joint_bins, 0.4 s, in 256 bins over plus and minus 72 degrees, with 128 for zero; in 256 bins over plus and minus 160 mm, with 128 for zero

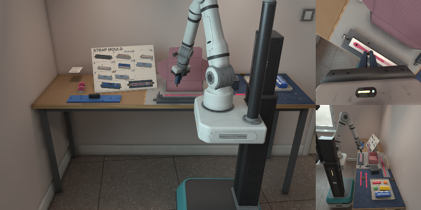R joints 62 18 142 56 3 -65, 253 -344 122, 19 -26 -95, -80 -60 1, 6. Torso joints 490. Base. Camera 316 1377 839, 3 -89 -45, -100 -3 -1

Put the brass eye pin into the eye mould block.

114 139 122 131 121 138 0 128 128 128 128
